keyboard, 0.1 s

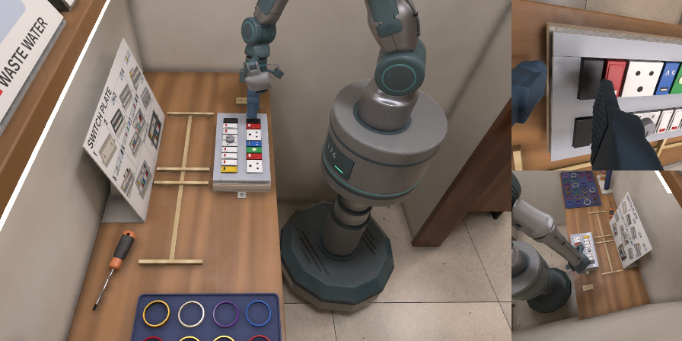R 18 798 909, -4 94 -34, -13 -35 -93, 46. Base. Camera 1731, 3 76 65, 100 -4 0

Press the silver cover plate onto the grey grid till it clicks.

> a2 s9 i2 e7 l1 z5
